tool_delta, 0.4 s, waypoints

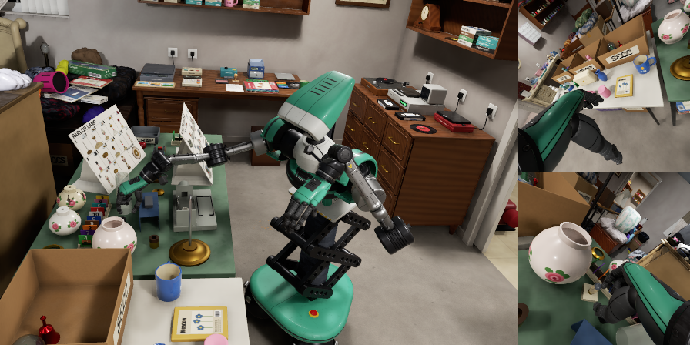R -416 855 1258, -16 98 -9, -88 -18 -45, 18, tips 15 24 124, 16 70 125, 6 44 74, -10 40 66, -21 39 60. L 176 653 978, -1 100 0, 78 1 62, 96, tips 15 12 123, 21 -106 124, 4 -106 125, -13 -107 122, -28 -104 102. Base. Camera 1701, 4 46 89, 100 -8 0

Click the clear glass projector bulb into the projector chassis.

R494551517492500491502t500499500i500502500m500500500r500500500l501500500 L500500501499499501500 B500500500
